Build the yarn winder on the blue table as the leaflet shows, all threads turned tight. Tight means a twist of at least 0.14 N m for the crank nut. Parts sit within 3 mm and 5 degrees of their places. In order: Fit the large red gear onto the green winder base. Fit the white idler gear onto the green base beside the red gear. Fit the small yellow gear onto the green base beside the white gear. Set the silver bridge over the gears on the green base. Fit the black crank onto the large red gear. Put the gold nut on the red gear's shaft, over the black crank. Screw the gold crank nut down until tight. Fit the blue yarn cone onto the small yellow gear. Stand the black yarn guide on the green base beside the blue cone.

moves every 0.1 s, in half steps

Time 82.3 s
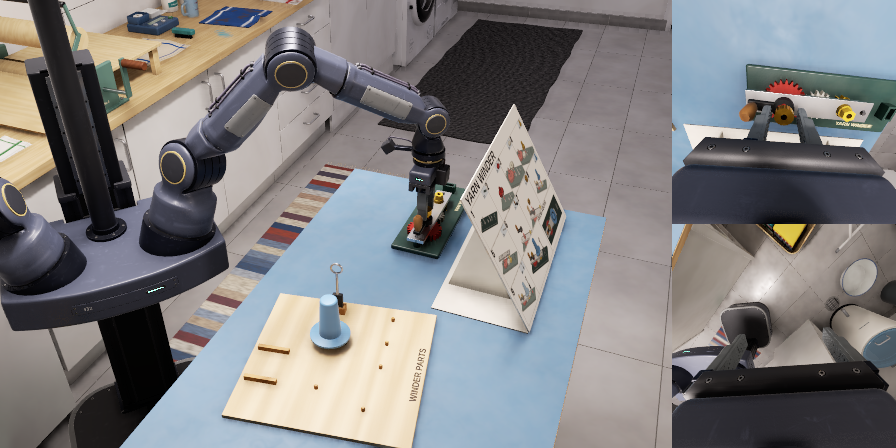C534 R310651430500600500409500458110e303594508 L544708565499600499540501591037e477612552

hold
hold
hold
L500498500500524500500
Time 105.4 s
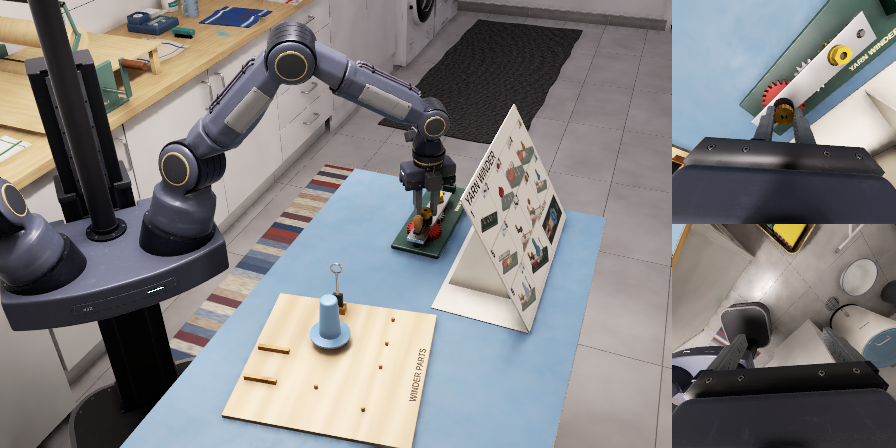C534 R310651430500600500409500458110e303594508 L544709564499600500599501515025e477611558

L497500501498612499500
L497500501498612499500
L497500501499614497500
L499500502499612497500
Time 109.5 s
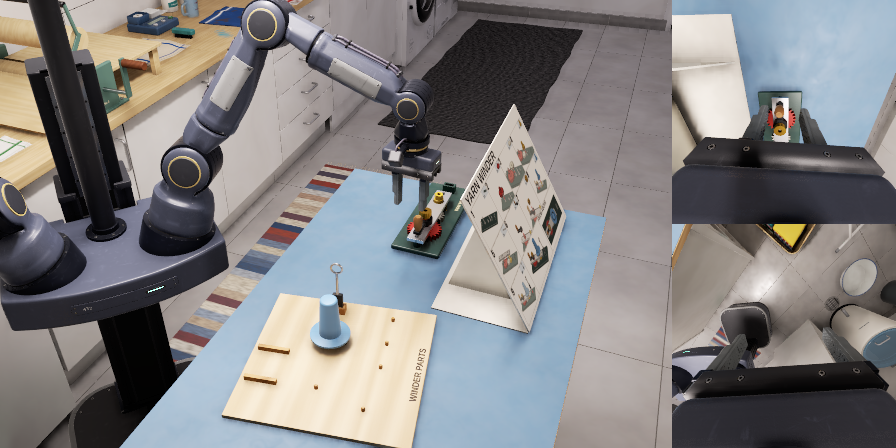C534 R310651430500600500409500458110e303594508 L532692546500600500413500550045e466602575

L437474405499488502500
L436478403499488502500
L437482405500488500500
L437484401500488500500
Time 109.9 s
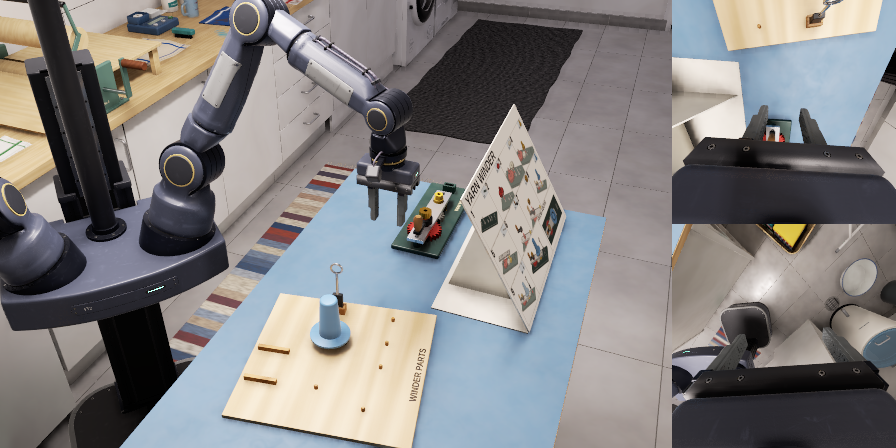C534 R310651430500600500409500458110e303594508 L519687526500600500410500543045e462600572

L438488403500488500500
L438492403500488500500
L436494403500488500500
L437498405497486501500
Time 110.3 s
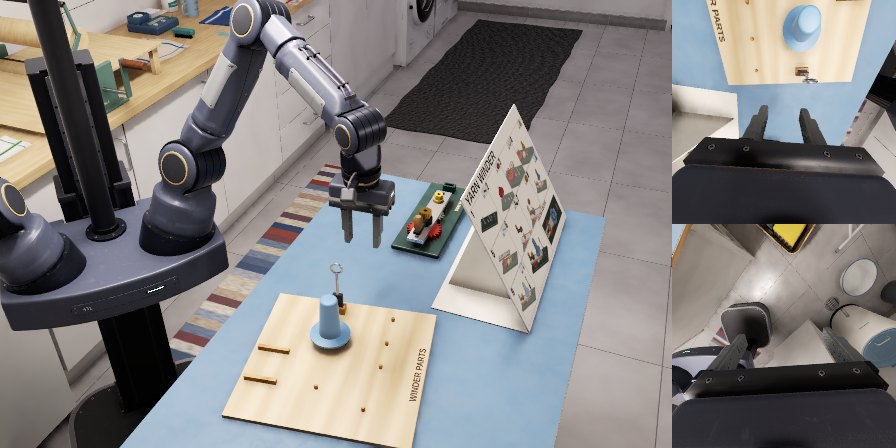C534 R310651430500600500409500458110e303594508 L506686506500600500406500535045e463600567

L437502401497486501500
L441512408500488500500e524520455
L443524413500490500500
L456534434500492500500
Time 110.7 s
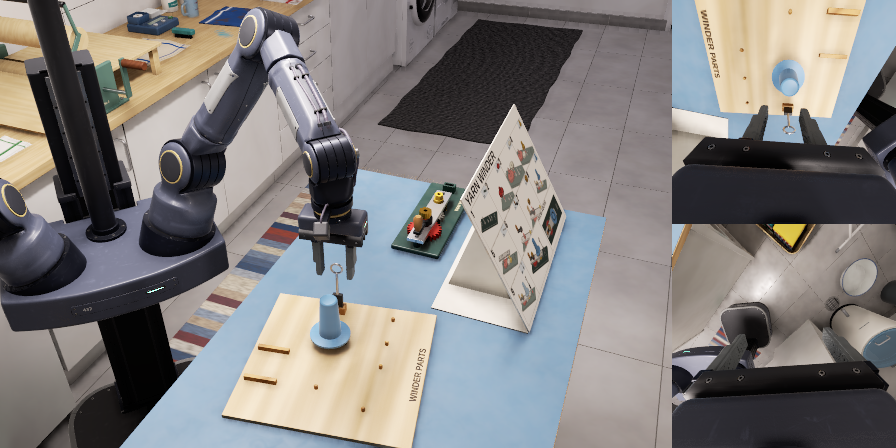C534 R310651430500600500409500458110e303594508 L493690487500600500404500527045e467603558

L473538460498494499500
L488532484
L497516497
hold
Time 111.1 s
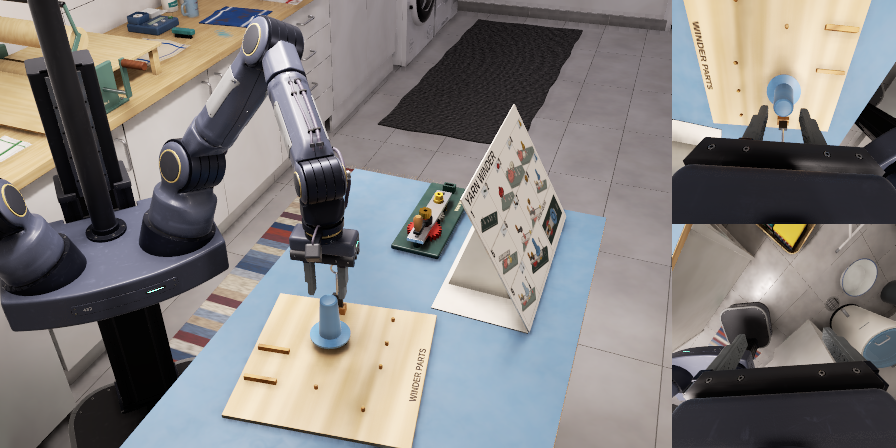C534 R310651430500600500409500458110e303594508 L491695483500600500403500525045e469606553

hold
L499514502
L501532503
L501550503
L499554502
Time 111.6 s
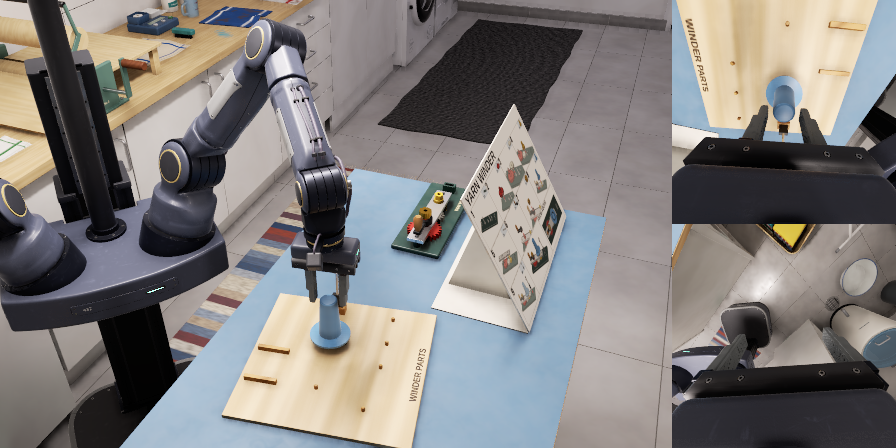C534 R310651430500600500409500458110e303594508 L491701484500600500403500525045e471607551

L497536501
hold
L499498502500500500500
hold
L500498500500500500460
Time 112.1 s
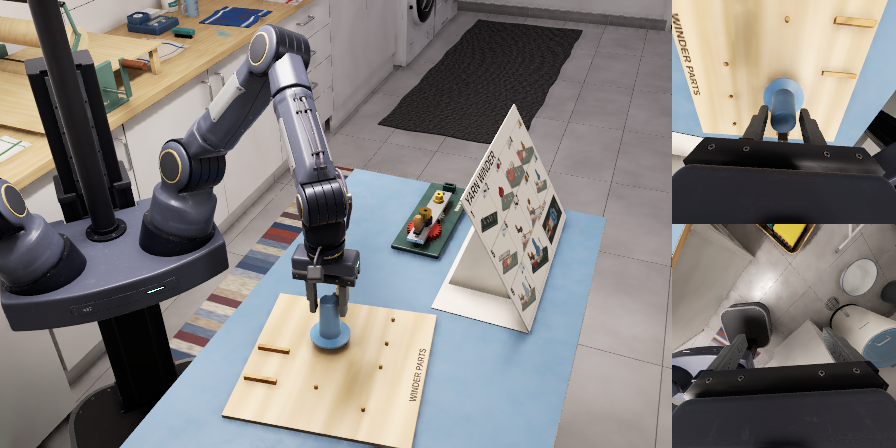C534 R310651430500600500409500458110e303594508 L491706484500600500403500525045e472609549

L500498500500500500460
L499498502500500500460
hold
L499500502500500500464
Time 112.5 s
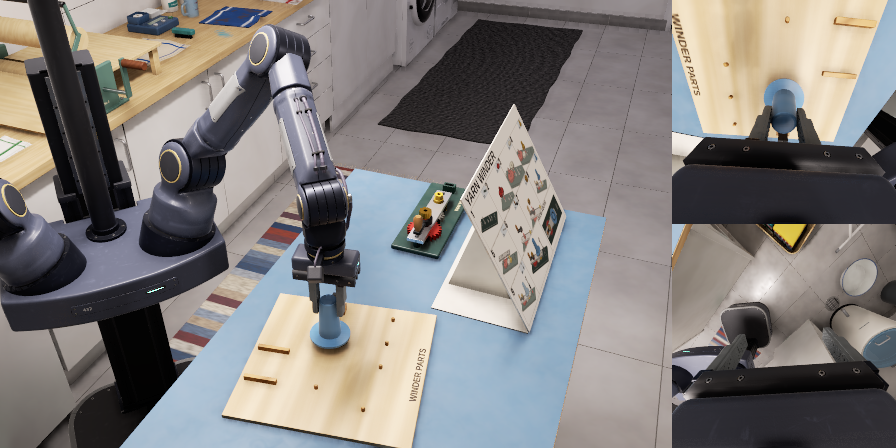C534 R310651430500600500409500458110e303594508 L491706483500600500403500525034e472609549

hold
L499496502
L499484502
L499466502
L499446502
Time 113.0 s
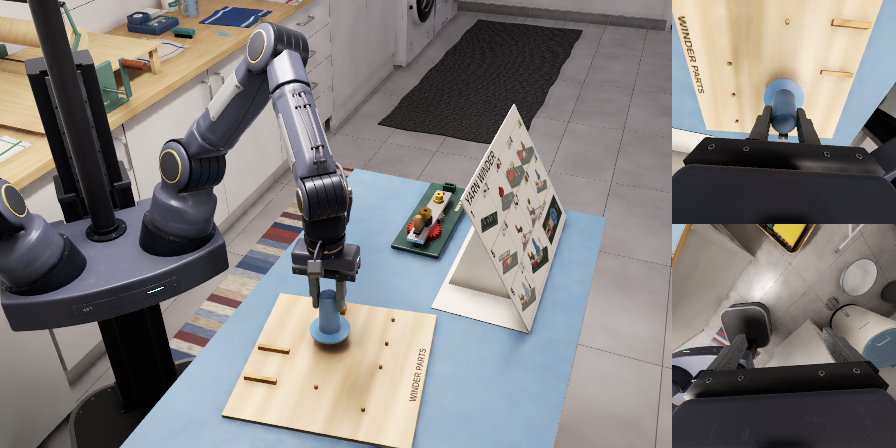C534 R310651430500600500409500458110e303594508 L491702483500600500403500525034e471608550

L499430502
L501410504
L503394509500498500500
L513388525500494500500
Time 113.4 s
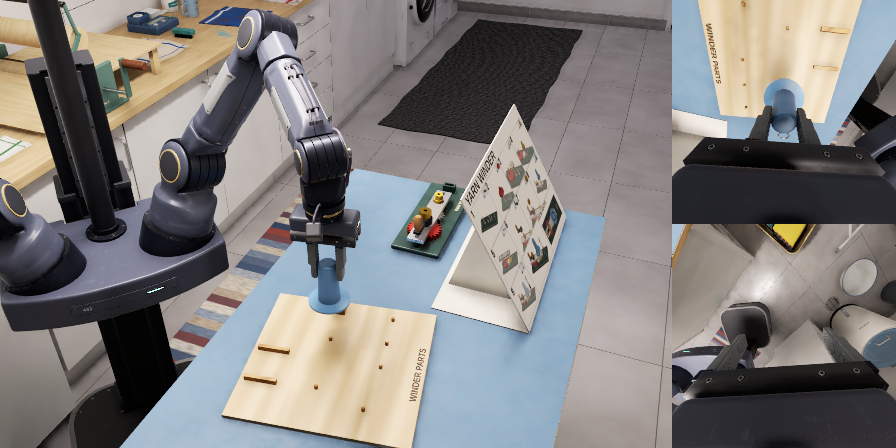C534 R310651430500600500409500458110e303594508 L492686484500600500403500524034e467603555

L522398543500490500500
L536424566500486500500
L547442584500480500500
L556466597500478500500
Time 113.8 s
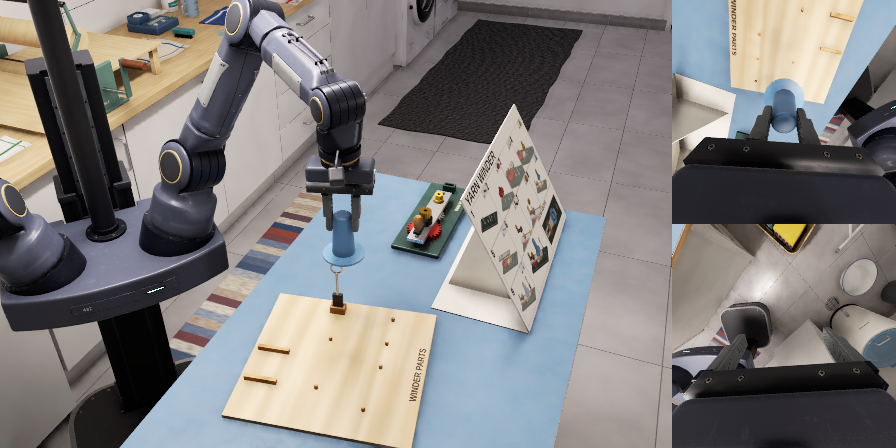C534 R310651430500600500409500458110e303594508 L499669496500600500401500515034e461599564

L558484602500476500500
L558496602500476500500
L558502602500476500500
L558506602500476500500
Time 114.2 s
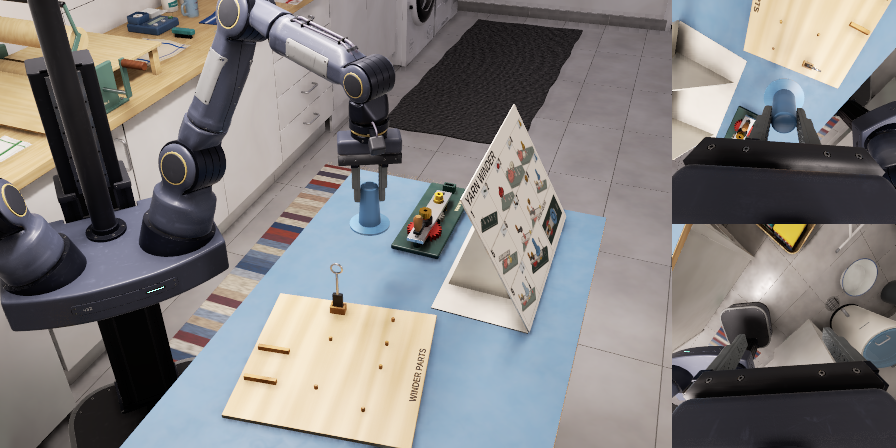C534 R310651430500600500409500458110e303594508 L513667519500600499400500495034e456597571

L556508601503476499500
L556512601503478499500
L558514602500478500500
L556516601500476500500
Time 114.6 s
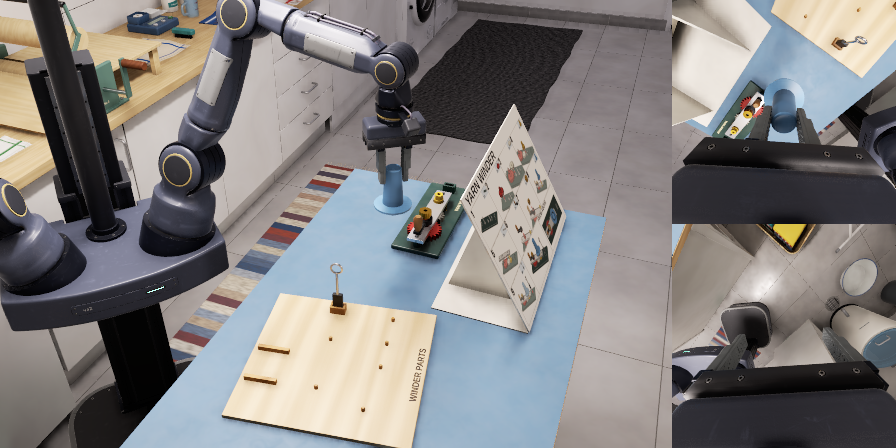C534 R310651430500600500409500458110e303594508 L525670539500600500402500479034e456597574

L556518601501476498500
L558520604501476498500
L558520604500476500500
L556522601500476500500
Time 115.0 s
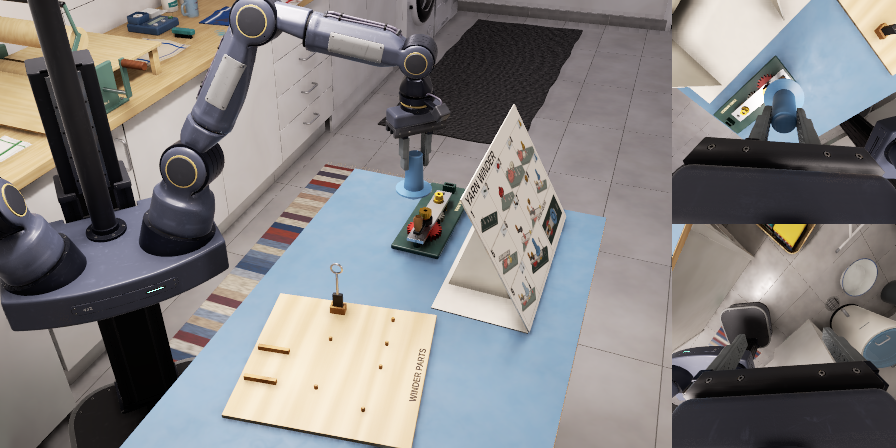C534 R310651430500600500409500458110e303594508 L536674557500600500406500465034e461599574

L555524599501478498500e545528512
L555528599501478498500
L553532598501478498500
L548542588500480500500
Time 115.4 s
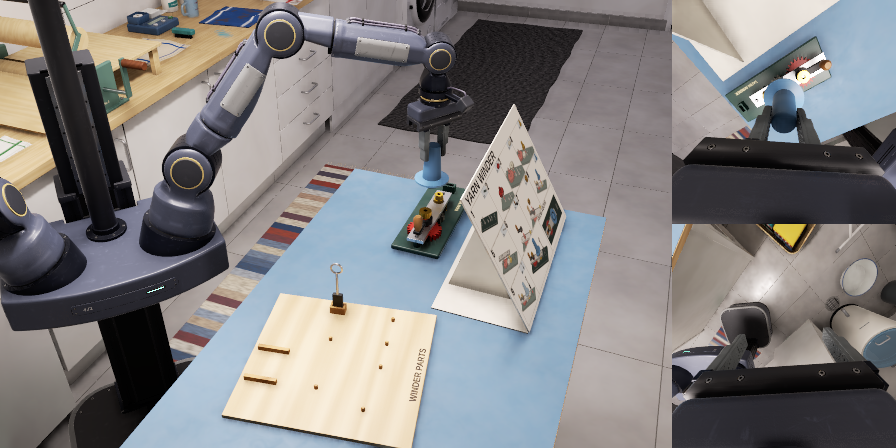C534 R310651430500600500409500458110e303594508 L549681579500600500414500449034e471606576

L541550576500482500500
L527552548501488498500
L510542522
L500524506
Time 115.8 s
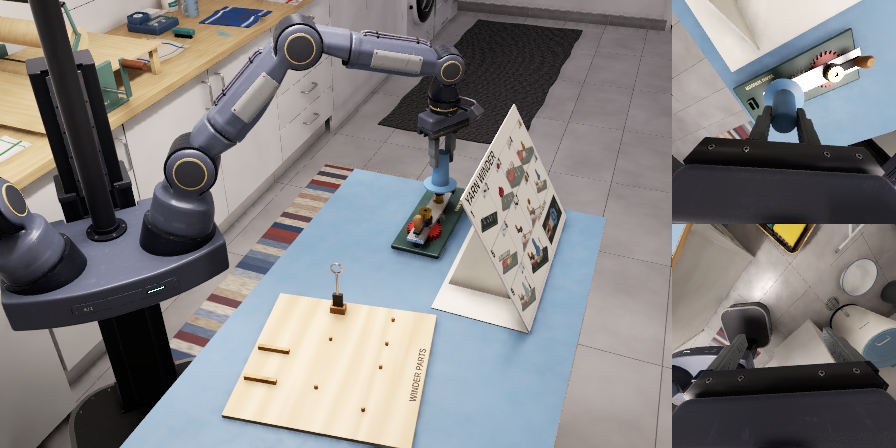C534 R310651430500600500409500458110e303594508 L555691588501600500418500443034e478613579

L497506501500500500500
L498500499
L498498499
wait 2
L496496499
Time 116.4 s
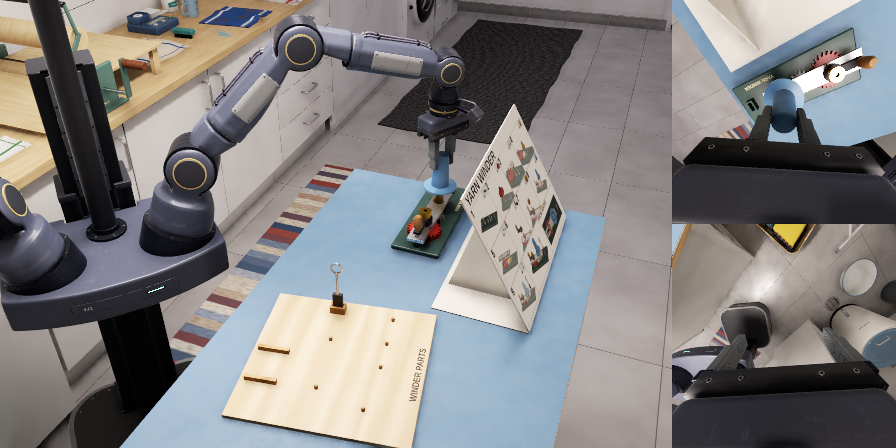C534 R310651430500600500409500458110e303594508 L555691588500600500418500443034e479614579

hold
hold
hold
L497502501
L495506503502502501500
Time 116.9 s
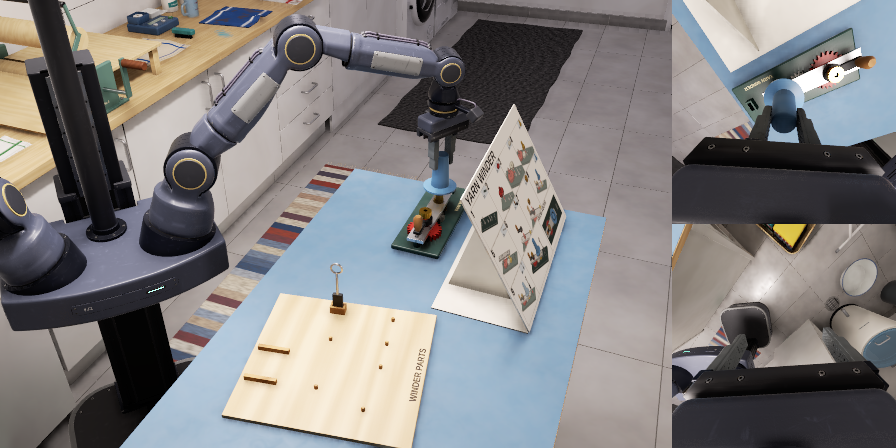C534 R310651430500600500409500458110e303594508 L554691588500600500418500443034e479614578

L495508503
L497508501
L497510501
L497510501
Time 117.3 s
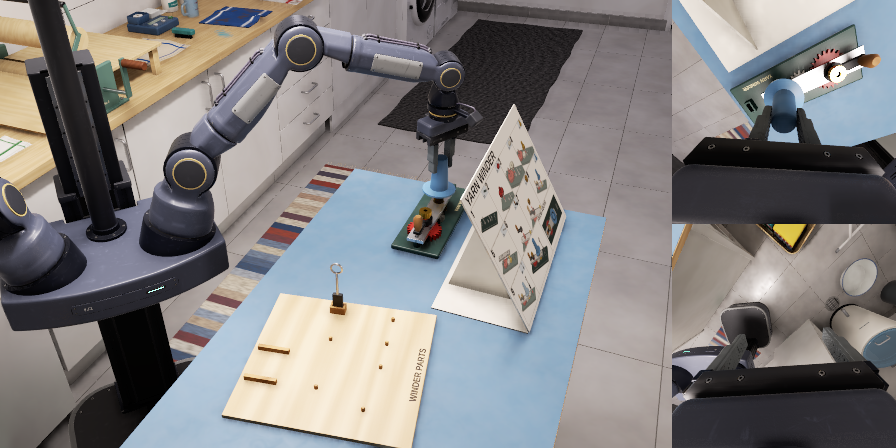C534 R310651430500600500409500458110e303594508 L554694588500600501417500443034e479614578

L497512501
L497512501
L497508501
hold
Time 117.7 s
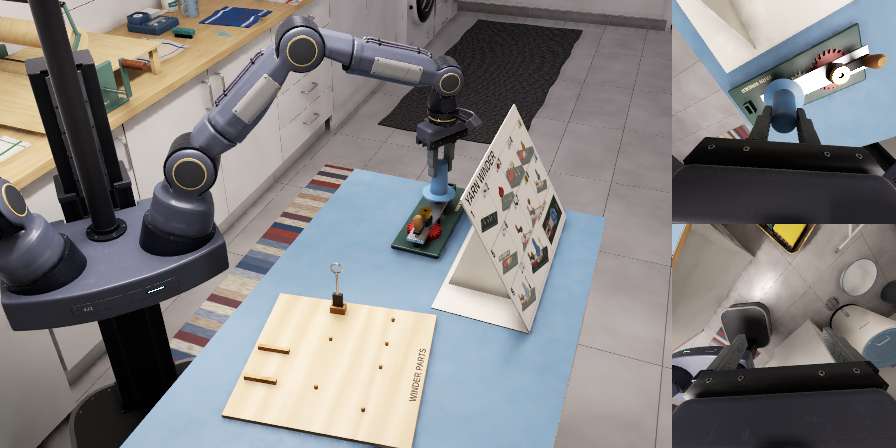C534 R310651430500600500409500458110e303594508 L554696588500600501418501443034e480614578

hold
L499500502500500500513
hold
hold
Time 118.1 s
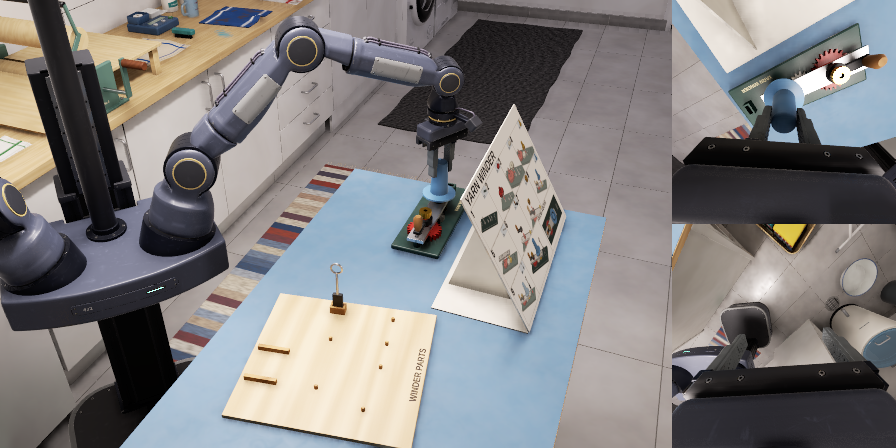C534 R310651430500600500409500458110e303594508 L554696588500600501418501443039e480614578

L497500501
hold
hold
L497490501
L497480501
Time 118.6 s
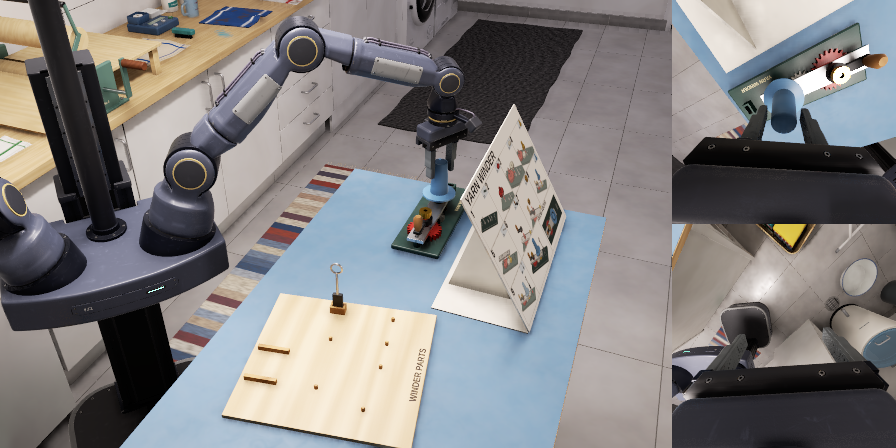C534 R310651430500600500409500458110e303594508 L554696588500600501418501443047e480614578

L497466501
L497458501
L494452494500498500500
L486450483500496500500
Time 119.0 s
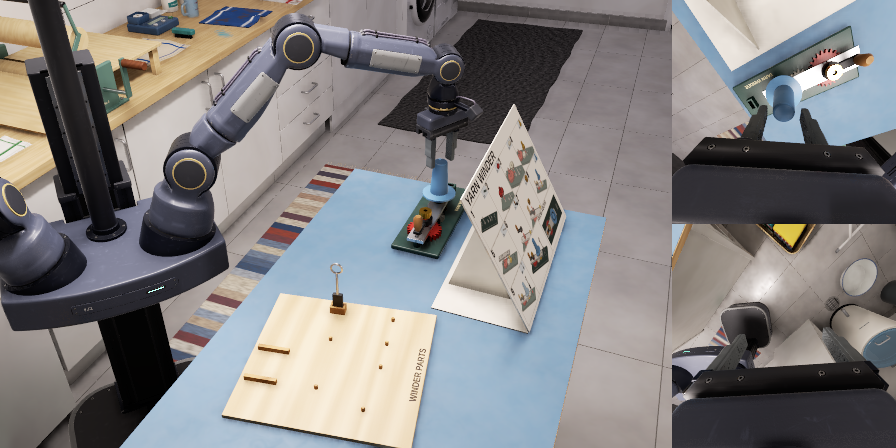C534 R310651430500600500409500458110e303594508 L554690588500600501418501443047e478612578

L470456461500490500500
L451470435500484500500
L439480412498480499500
L432488403498476499500
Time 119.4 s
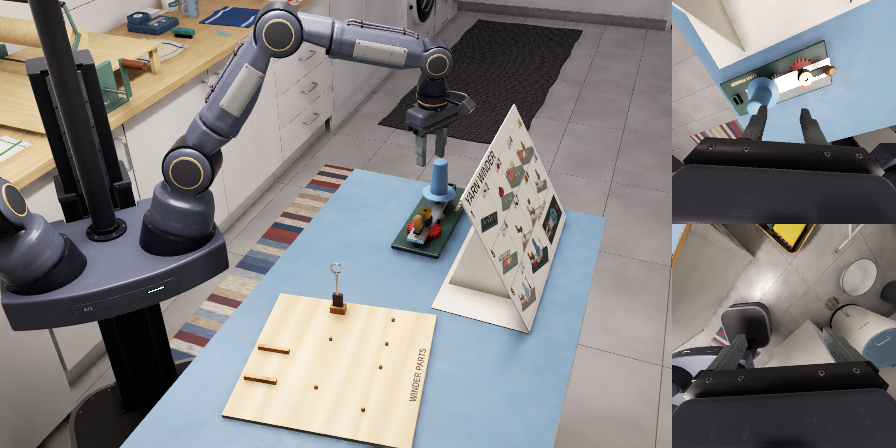C534 R310651430500600500409500458110e303594508 L547682578500600501423501437047e469604575

L433492406499476502500
L432494403499476502500
L434494404500476500500
L434496404498476499500
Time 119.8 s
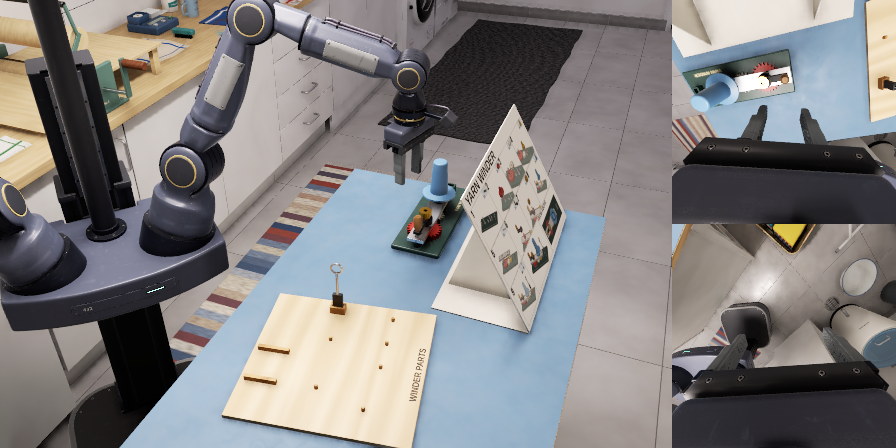C534 R310651430500600500409500458110e303594508 L533681558500600501435501424047e459598574

L432498403497478501500
L433498406499478502500
L434498404500476500500
L434498404500476500500
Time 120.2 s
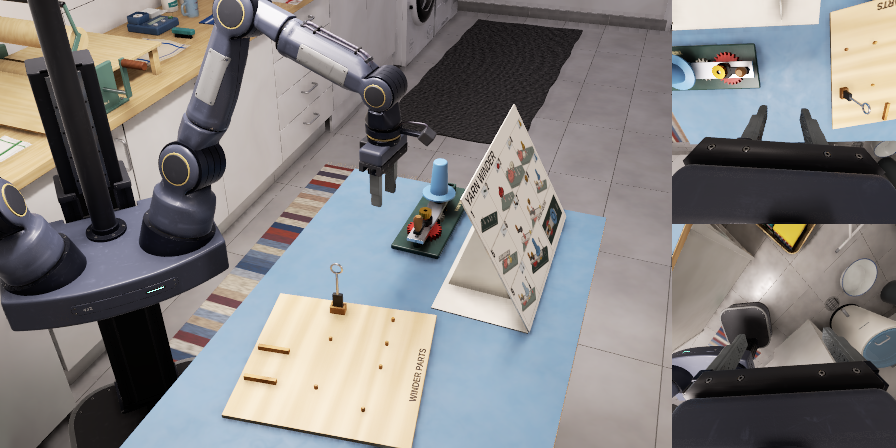C534 R310651430500600500409500458110e303594508 L517680535500600501450501414047e454596574

L434500404498476499500
L432504403497476501500
L433506406497476501500
L433510406499476502500
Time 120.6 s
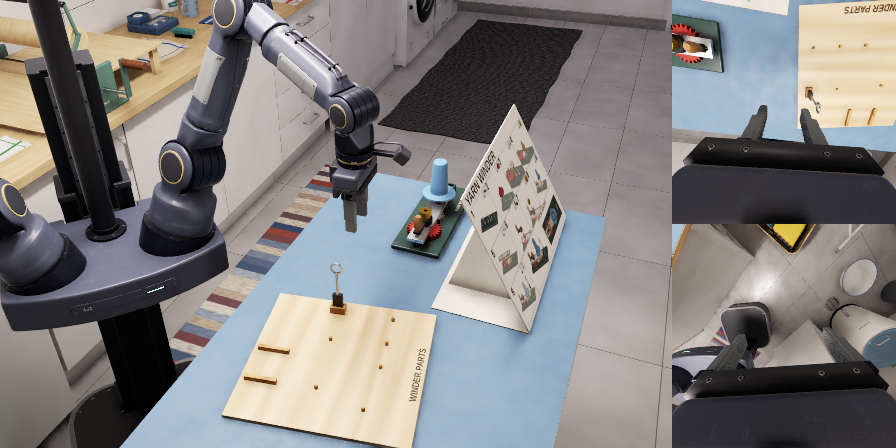C534 R310651430500600500409500458110e303594508 L503681516500600500465500406047e455596571

L445530420500480500500
L462564446500486500500
L479590475498492499500e537518470
L492602491
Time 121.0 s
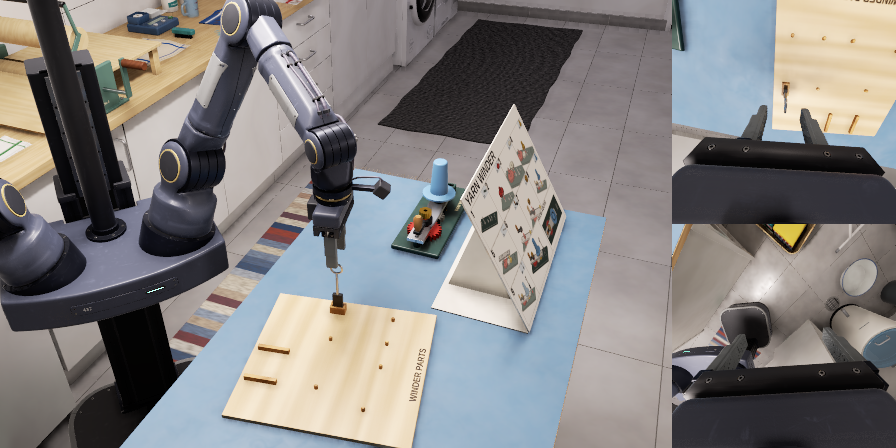C534 R310651430500600500409500458110e303594508 L495693503500600501475501403047e460598564

L499592502
L499572502
L499542502
L499516502
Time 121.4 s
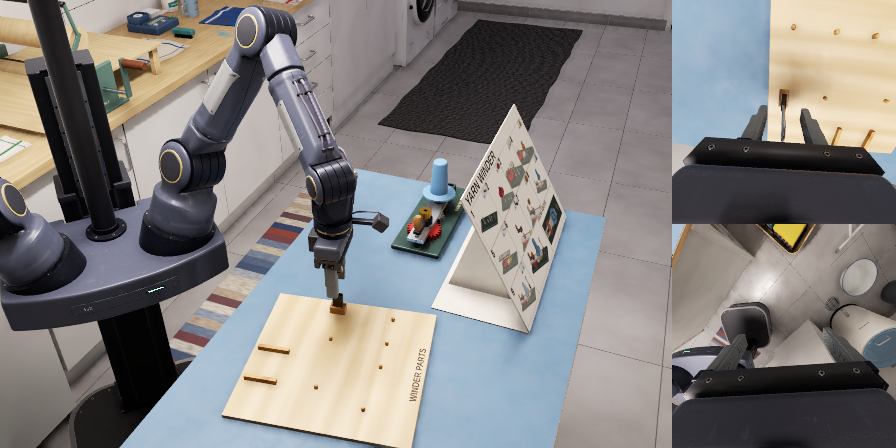C534 R310651430500600500409500458110e303594508 L494708503500600500475500403047e466602559

hold
L499498502
hold
hold
hold
L501500503
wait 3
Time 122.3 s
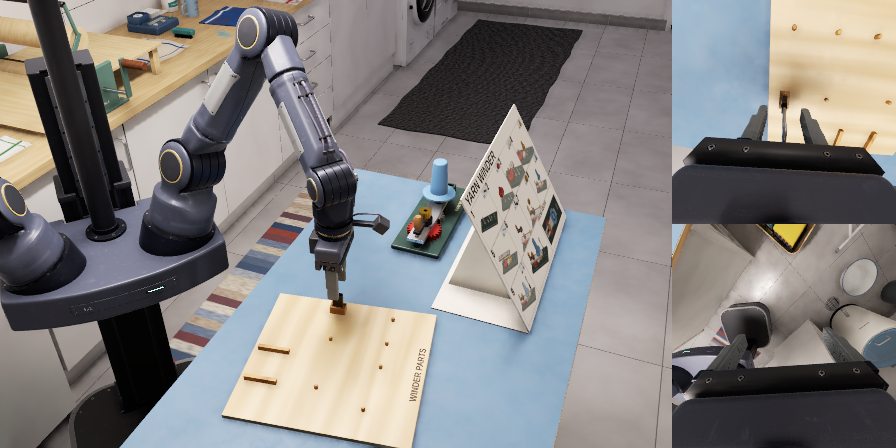C534 R310651430500600500409500458110e303594508 L495709503500600500475500403047e466602559

L499506502
L499514502
L499522502
L499524502
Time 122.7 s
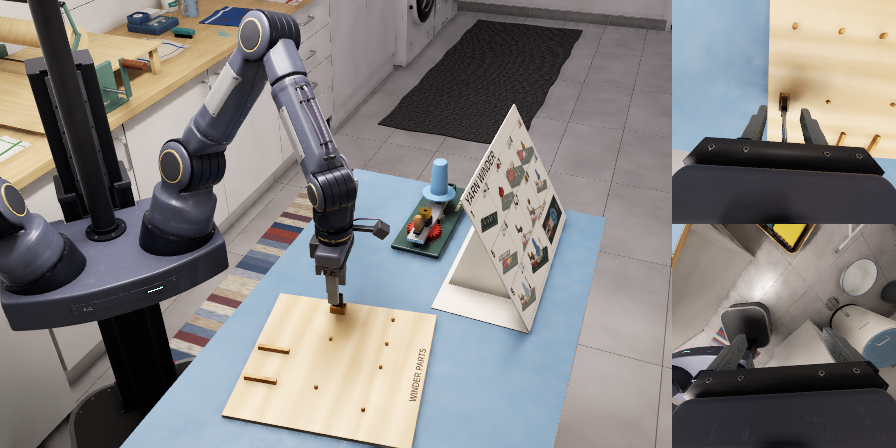C534 R310651430500600500409500458110e303594508 L495712503500600500475500403047e467603557

L499516502
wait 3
L499498502500500500460
L499498502500500500460
L499498502500500500460
hold
hold
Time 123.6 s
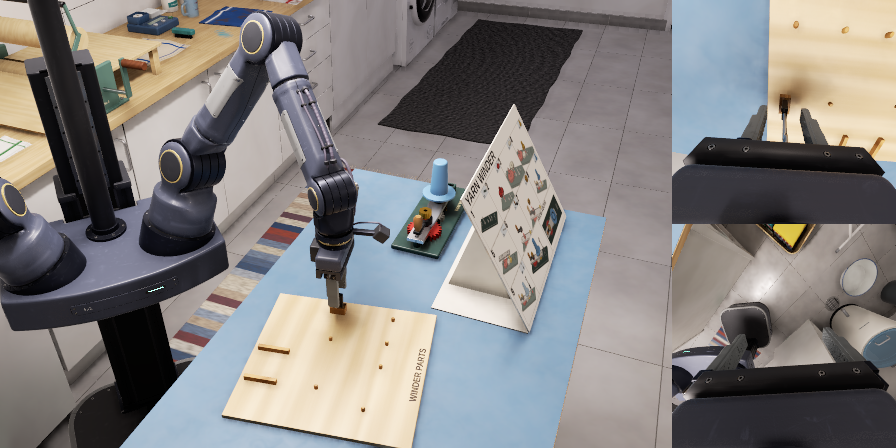C534 R310651430500600500409500458110e303594508 L495714503500600500475500403047e468604557

hold
hold
L499500502500500500467
hold
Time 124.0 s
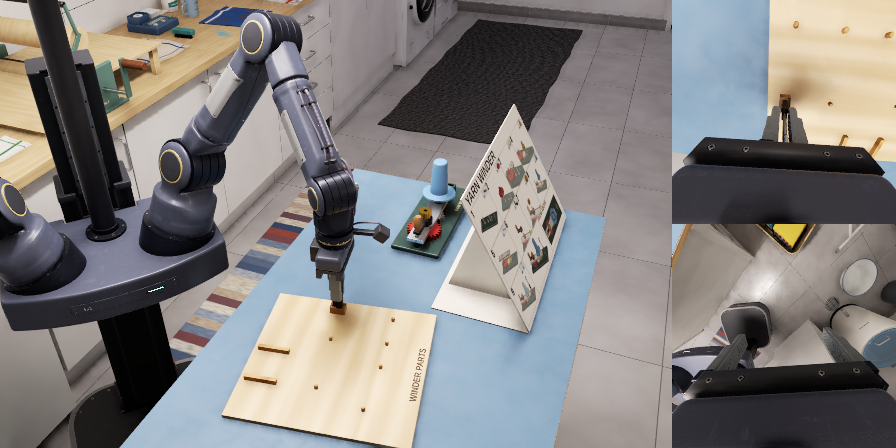C534 R310651430500600500409500458110e303594508 L495714503500600500475500403007e468604557

hold
hold
hold
L500488500
L500468500
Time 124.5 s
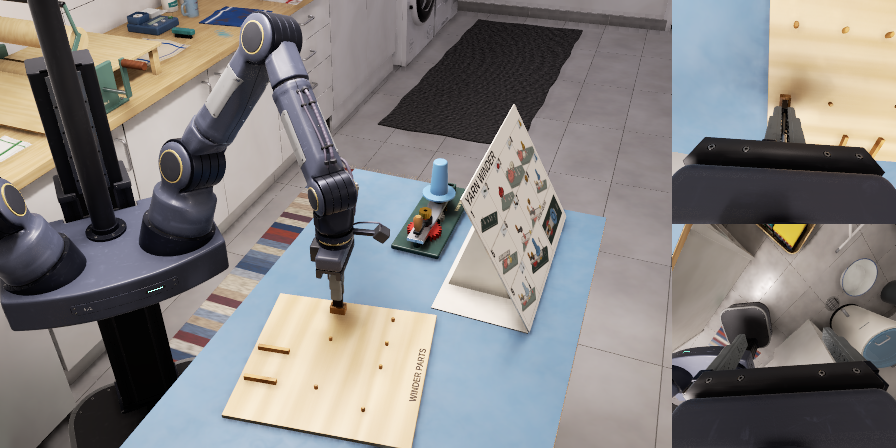C534 R310651430500600500409500458110e303594508 L495713503500600500475500403007e468604557

L499448504
L500436513
L503438537
L506448569500502500500
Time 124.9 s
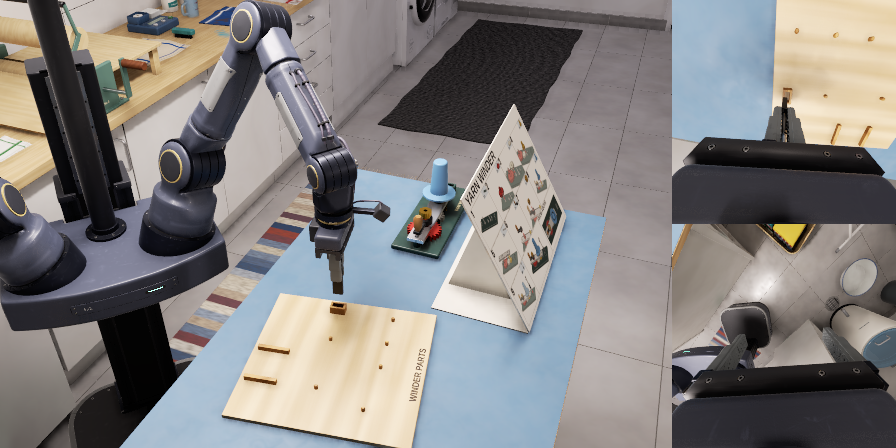C534 R310651430500600500409500458110e303594508 L495702506500600500475500403007e463600563

L511458598500504500500
L514470609499504502500
L516478612500504500500
L517484612502504501500
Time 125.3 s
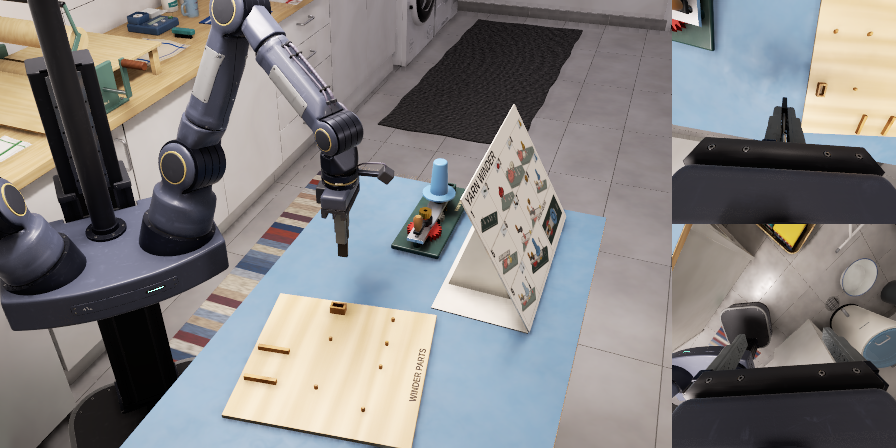C534 R310651430500600500409500458110e303594508 L499695527500600499472499404007e452595575

L520486611502504501500
L524488612502504501500
L526490613500506500500
L529492609
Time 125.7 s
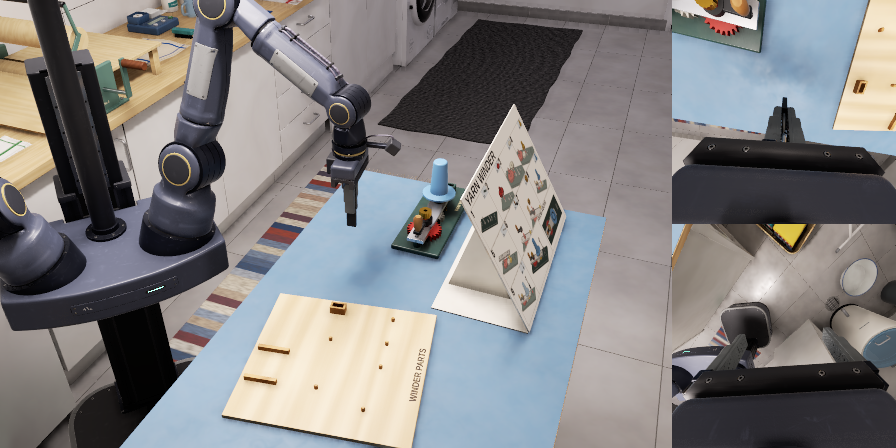C534 R310651430500600500409500458110e303594508 L504693550500600500469500405007e444593579

L533494609501504498500
L538494608503504499500
L540494607502506501500
L545496606
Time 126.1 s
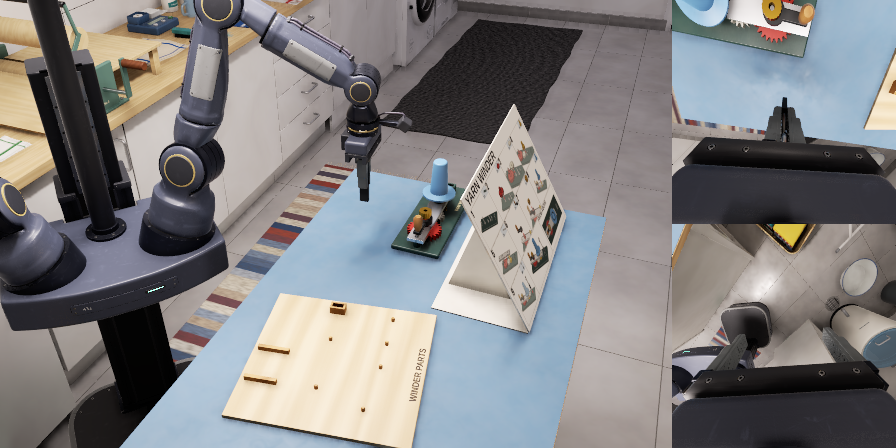C534 R310651430500600500409500458110e303594508 L512691572500600500466500406007e445593579

L550498601500504500500
L558500598501504498500
L567500594501506498500
L573502588
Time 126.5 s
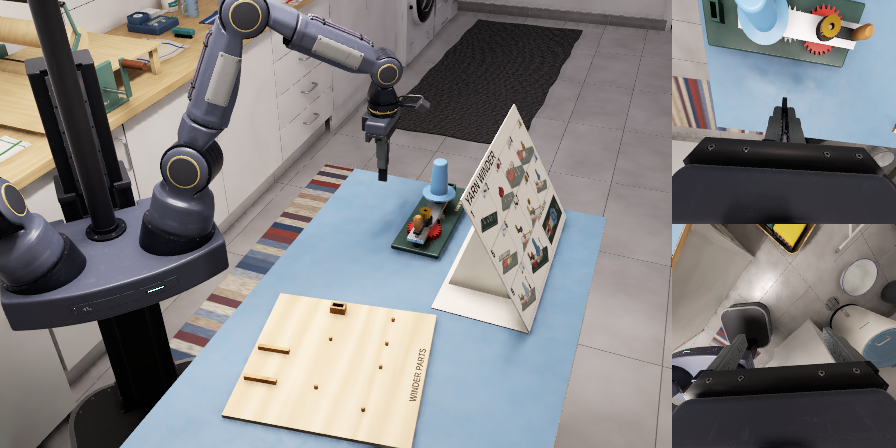C534 R310651430500600500409500458110e303594508 L524691591500600500464500407007e456597577

L581504577500504500500
L590508568500504500500
L597512553501506498500e586568518
L603518540e585578524
